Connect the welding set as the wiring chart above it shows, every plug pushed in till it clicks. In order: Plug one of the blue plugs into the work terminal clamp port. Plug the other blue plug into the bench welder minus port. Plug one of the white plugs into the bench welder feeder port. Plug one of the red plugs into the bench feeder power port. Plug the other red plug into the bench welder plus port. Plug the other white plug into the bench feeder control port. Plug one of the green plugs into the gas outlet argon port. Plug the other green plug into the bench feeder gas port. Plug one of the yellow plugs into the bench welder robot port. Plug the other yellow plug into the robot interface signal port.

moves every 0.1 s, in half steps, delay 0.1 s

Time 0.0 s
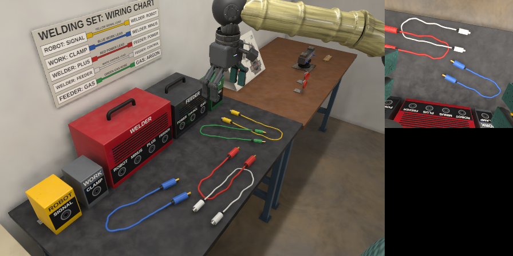C537 R525604441500600501431500428112e642575436

hold
B505500502
B518500507
B533500513
B544501517
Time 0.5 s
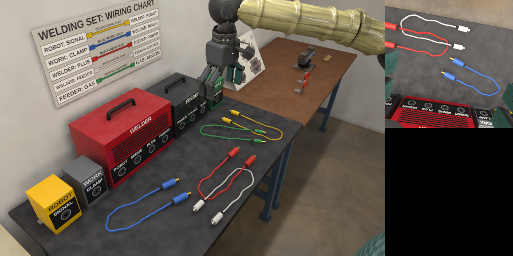C537 R523603441499600501431500427112e639575439

R495504503 B546501519
B541501515
B529500510
hold
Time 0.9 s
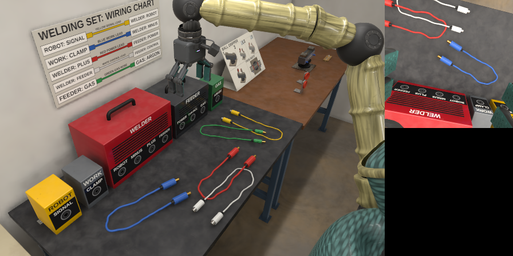C537 R499605450500600500436500424112e618575451

hold
hold
hold
hold
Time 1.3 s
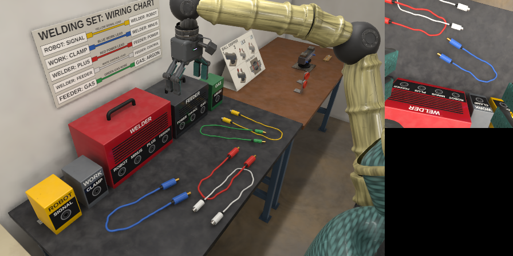C537 R498604450500600501436500423112e615575453

hold
hold
hold
hold
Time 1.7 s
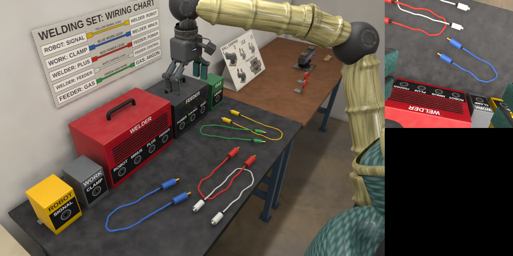C537 R498604450500600501436500423112e615575454

R496520501500510500460
R494544501500522500460
R489572504502534502460
R485590505502544502461e502500500
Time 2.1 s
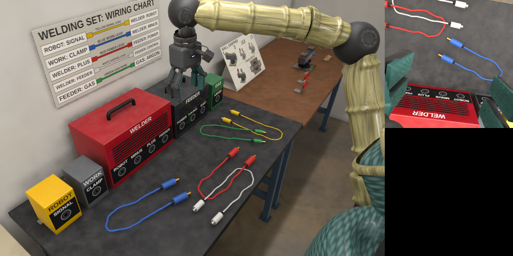C537 R497611450500600501427500431075e615575453

R485598505502548502500e496502501
R483600508502550502500e491500496
R485598505502550502500e486496491
R484598503502548502500e481496488
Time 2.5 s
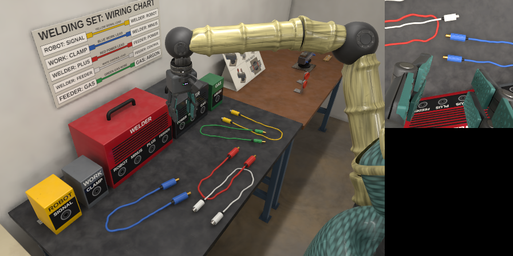C537 R494630452499600503409501458050e614574453

R485598505502548502500e474496485
R485600507502548502500e470498484
R485598507502548502500e463498481
R485598505502550500500e457500480
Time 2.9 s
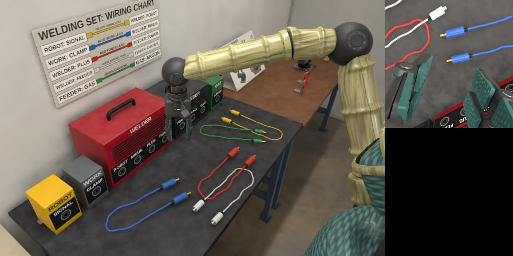C537 R490652454500600504400500494050e609574449

R485598505504550499500e452502477
R485600507504548499500e448506476
R485598507502548500500e444508477
R485596505502548500500e440510476
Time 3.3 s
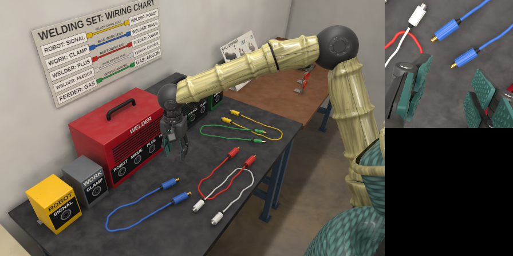C537 R487677456503600506406501535050e598575445

R481596506504548499500e434516477
R477598509504548499500e428524478
R474596512502548500500e424530481
R470590514502548500500e425536483
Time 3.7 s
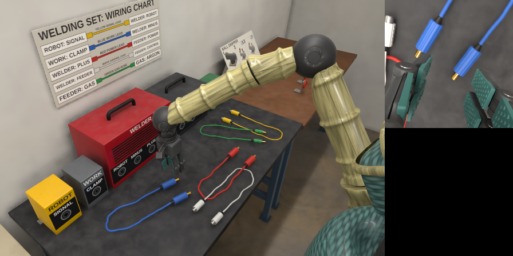C537 R482698458506600506426501567050e583579440

R468574515502538500500e432536488
R470554512502526500500e446532495
R475534509502514500500e465524499
R481520508
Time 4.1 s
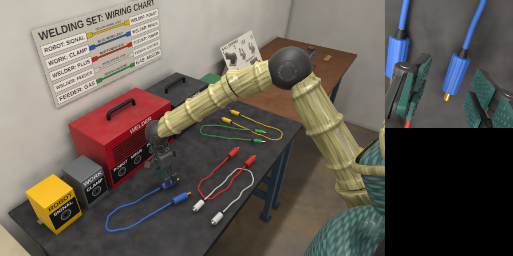C537 R476712460508600505444501583050e568586438

R489508504500500502500
R496500501500500502500
hold
hold
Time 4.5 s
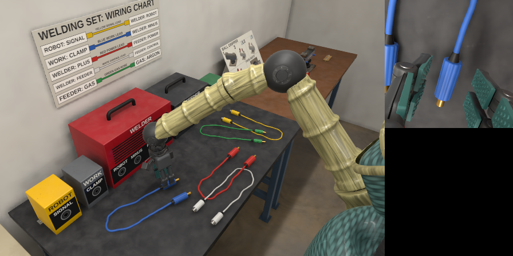C537 R474715461508600505446500584050e565589438

R501520504502498498490
R504540507503496495500
R501548506503496495500
R500542502e480518504
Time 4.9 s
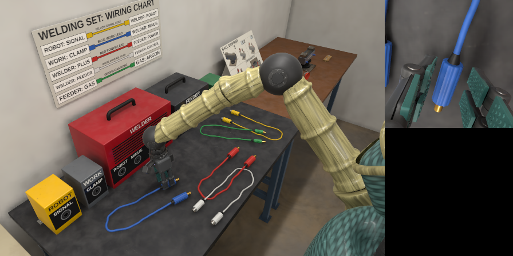C537 R474720463510599507445500583040e562591438

R502526500e491510506
Re498504502
R500502498
R500500498500500500460
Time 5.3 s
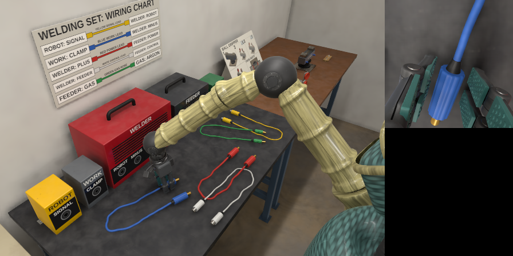C537 R474725463511599507444500583040e560593439

hold
hold
hold
hold
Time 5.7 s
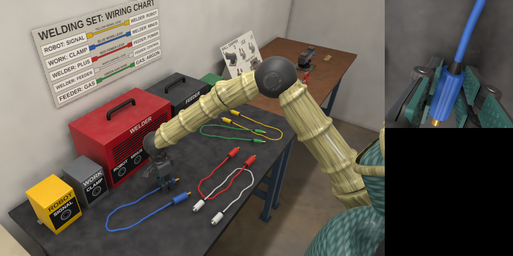C537 R474725463511599507444500583026e560593439

hold
R498478498
R495456495500496500500
R485444485500478500500
R472446473500458500500e515488503
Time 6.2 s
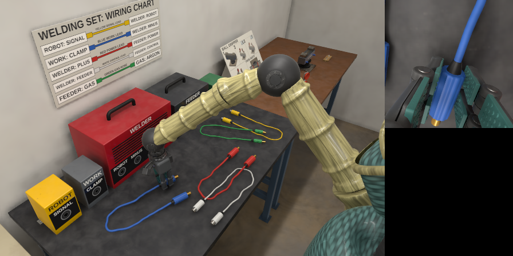C537 R473720462511599507443500582026e561592438

R462460465500446500500e508498509
R459474460500442502500e500504508
R456482456498440500500
R454486455498440500500
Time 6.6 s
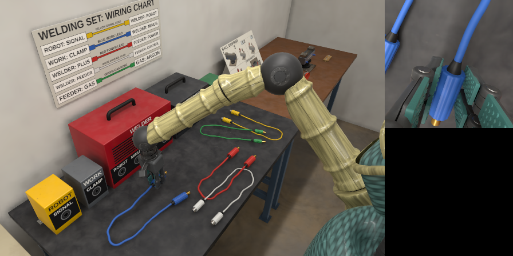C537 R465711454506599511414500551026e563590438

R454492455498440502500
R454496455500438502500e486520513
R454498457500438500500e483526518
R454500457498440500500e481528516
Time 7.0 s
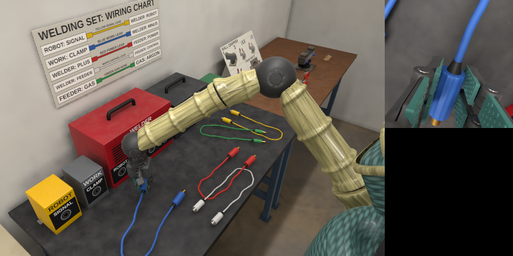C537 R456709445502599513401500512026e560594440

R452500457498440500500e481530514
R450500457498440502500e476532513
R447504462498440502500e474536514
R446506466500440502500e470542514
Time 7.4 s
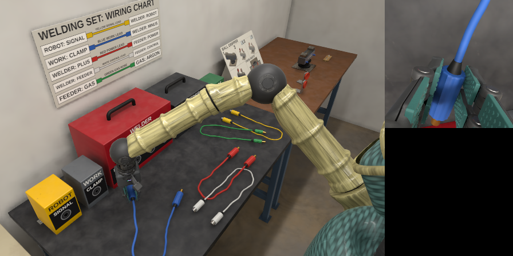C537 R444710435496599511408500462026e555601443

R443508473500440500500
R443510481500442500500
R448512495498454502500
R456512503498470502500
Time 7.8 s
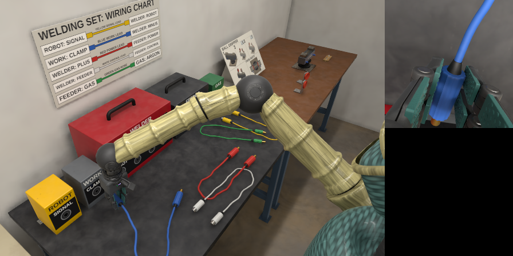C537 R431712430492599509433501426026e548611446

R468510511500484502500
R478510511e487524505
R489504506
hold
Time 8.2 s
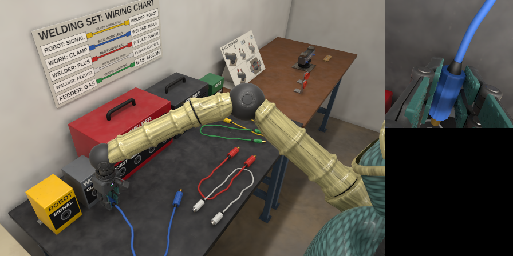C537 R425714432490599507441500419026e543618447

R500498500
hold
hold
R497496505
R494492509
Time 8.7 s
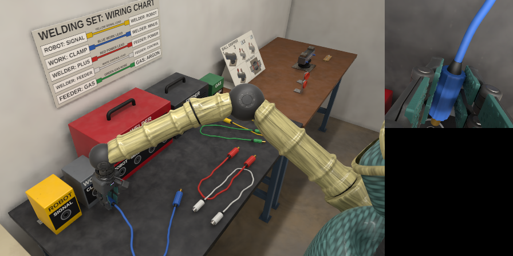C537 R425714432490599507441500419026e543619447

R492494510
R489496508
R488498509
R489500508
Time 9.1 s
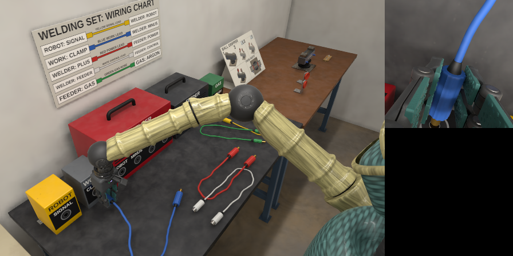C537 R423713434490599507441500419026e542620447

R493500506
hold
hold
R489500508
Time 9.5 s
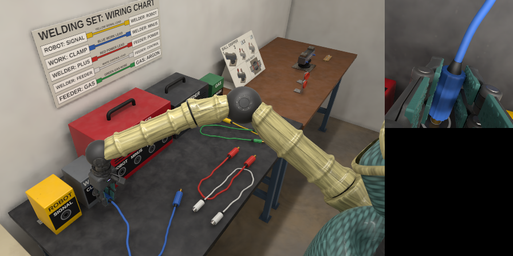C537 R421713435490599507441500419026e541621447

R479500515
R475500519500500500500
R477500517
R481500514
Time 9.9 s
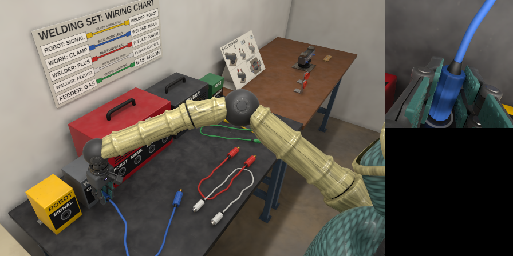C537 R419713437491599507441500419026e539624446

R488500511
R495500505
R502500500e508494509
R504500499
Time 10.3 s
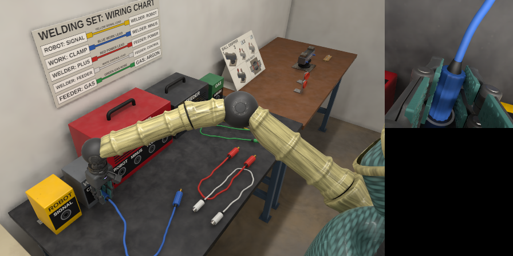C537 R418713438491599507441500419026e538624446

hold
hold
R502500500500500500512
R500500500
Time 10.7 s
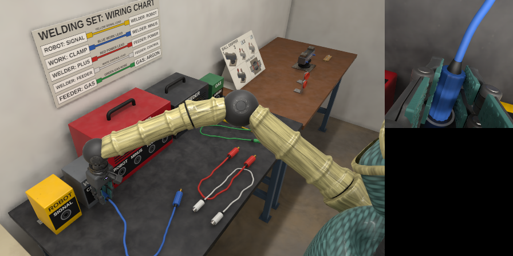C537 R418713438490599507441500419026e539624447

hold
hold
hold
hold
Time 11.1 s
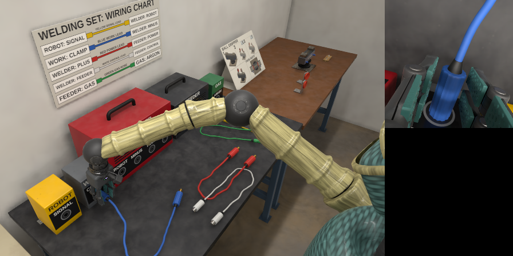C537 R418713438490599507441500419038e539624447

hold
R507478496500500500512
R519458492500502500500
R542450493500512500500
R561458497500524498500
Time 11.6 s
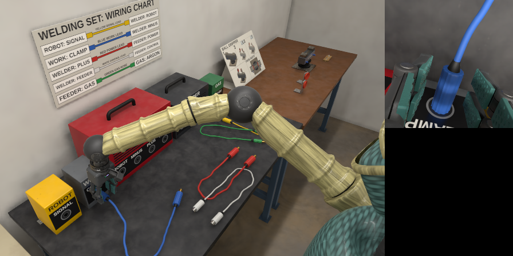C537 R421708437490599507440500420050e541621447

R570470502500532498500e551442508
R572480501500536498500e551446508
R574488503500536498500
R575492505500536498500
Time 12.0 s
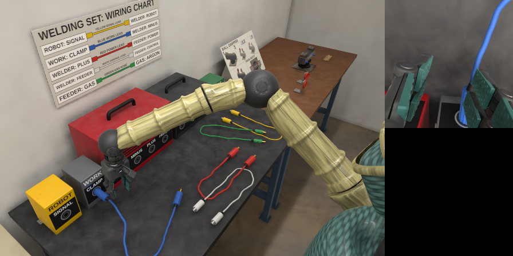C537 R436702437492599510422500437050e552608448

R573494505498538498500
R573496505498538498500
R575498505500536498500e545460499
R575498505499536496500
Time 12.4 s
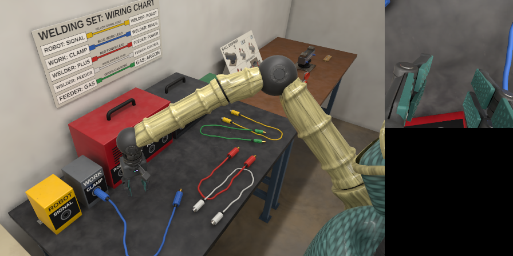C537 R452701438495599510408499461050e563596447

R573502507499538496500
R571504506498538498500
R573508505498536498500
R573512505500536498500e539468490
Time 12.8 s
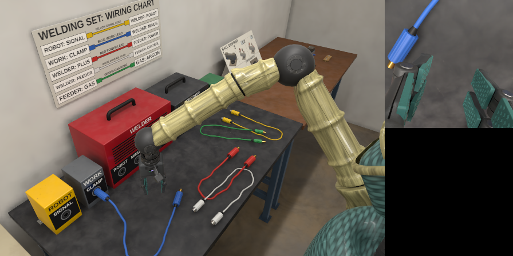C537 R468702439499599510401500488050e572588445

R571520506500536498500e532474489
R564526505500536498500e526478486
R549532502500530498500
R533534501500522498500
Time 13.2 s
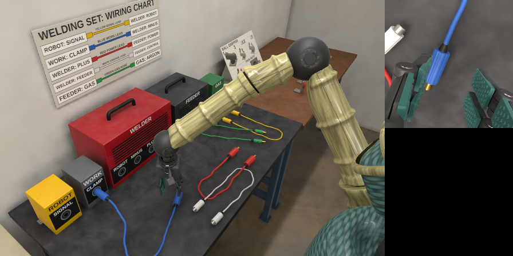C537 R482706440501600510401500512050e580581442

R518532500500512500500
R510526500
hold
R502504500
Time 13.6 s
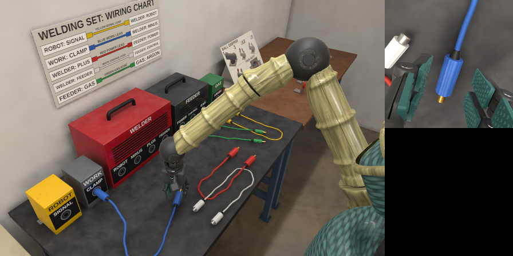C537 R487713441502600510403500523050e579581440

hold
hold
R496520501502498500490e484510503
R494544501504496499500
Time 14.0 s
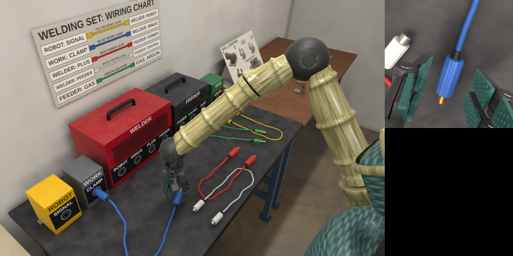C537 R487713441502600510403500523050e579581440

R494554501
R498546500
R502526500
R502510500
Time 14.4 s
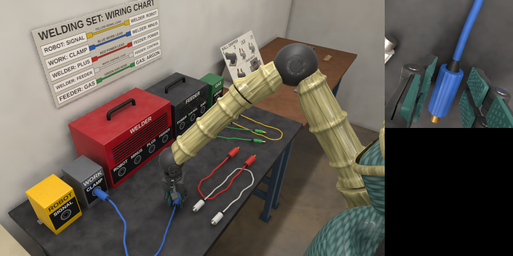C537 R486724441503599511402500521040e572585440

R500502500
hold
R500500500500500500460
hold
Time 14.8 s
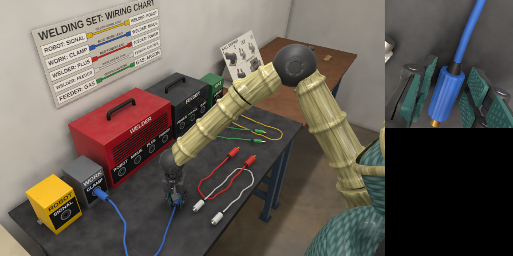C537 R486725441503599511402500521040e571585440

hold
hold
hold
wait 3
R500476500e515494503
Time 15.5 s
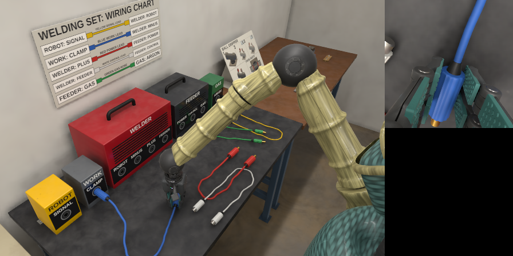C537 R486725441503599511402500521025e571585440

R498454502500498500500e528486506
R494444509500488500500e532488516
R487450517500474500500e531496528
R481460526500466500500e526508537
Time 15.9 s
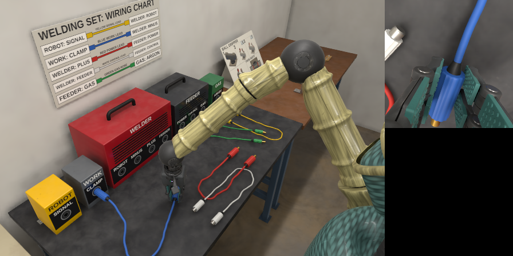C537 R486717442502599512402500517025e576583441

R478470533500464500500e519516541
R477480536500464500500e513522544
R473488538500464500500
R472494541500464500500
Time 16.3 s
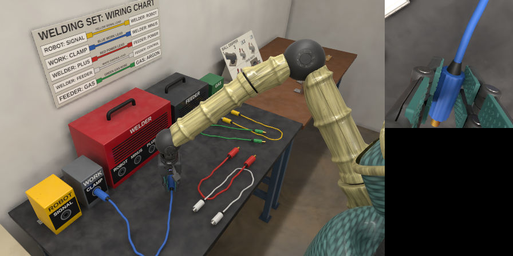C537 R481710450499599512401500487025e581586450

R474496540500464500500
R473498538500464502500
R473500538500464502500e504536546
R471502539498464500500
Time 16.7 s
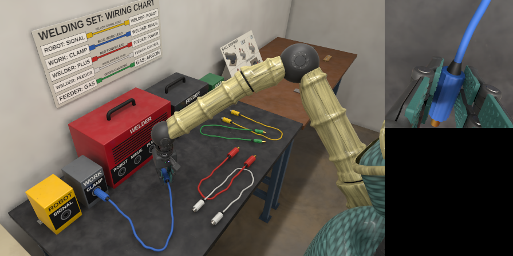C537 R475709459496599511408500461025e581592459

R471504539498464500500
R471506537500464500500
R469506535502462502500
R466506534500462502500
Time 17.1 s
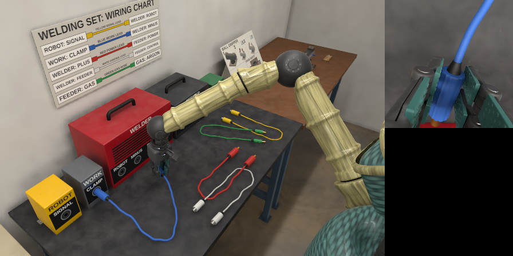C537 R468710467494599509422500437025e581601468

R468508533500466500500e491544533
R469512529500474500500
R470512525500482502500
R475508518500490502500
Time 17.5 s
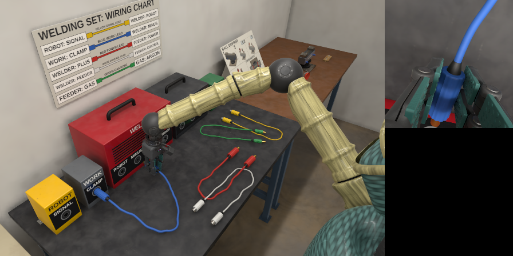C537 R462712473492599507437500422025e578610474

R481506514
R489504508
hold
R500498498
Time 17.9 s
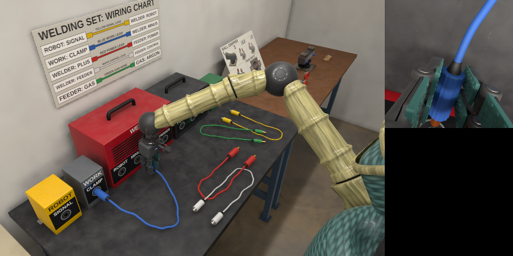C537 R458714477491599506441500419025e575613475

hold
hold
hold
R495498505
R488498511500498498500
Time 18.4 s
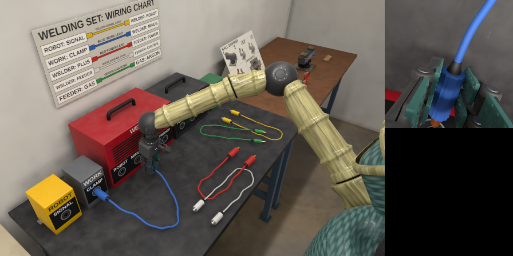C537 R458714477491599507441500419025e575613475

R482498514
R482498512
R491498506
R493498506
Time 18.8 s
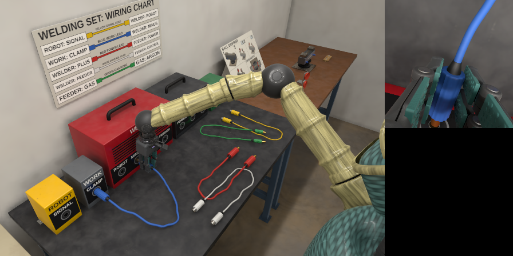C537 R455713479492600506442500419025e572615475

hold
hold
R507498496
R518498488e522488506
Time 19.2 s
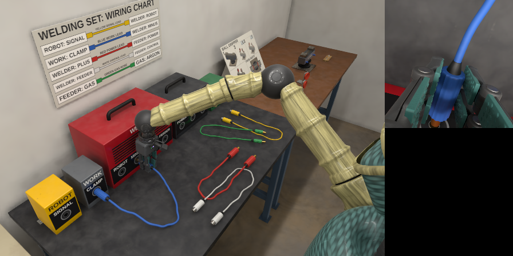C537 R455713479493600506441500419025e572616474

R518498488
hold
R500500498500500500500
hold
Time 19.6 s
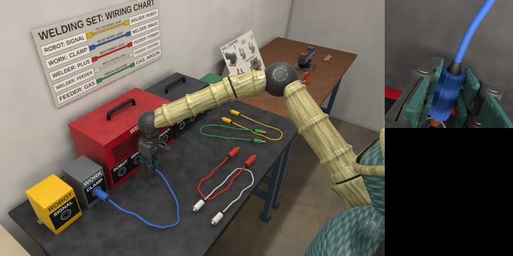C537 R457713477492599506442500419025e575614475

hold
hold
R500500500
R496500503
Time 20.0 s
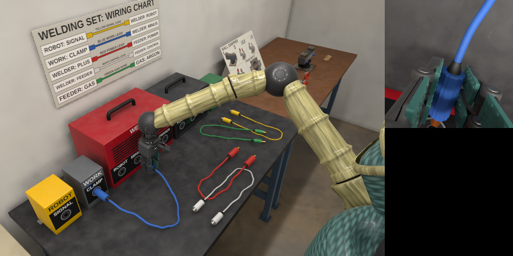C537 R457713477491599507441500419025e575614475

R491498506
R488498509
R484500512
R488500509
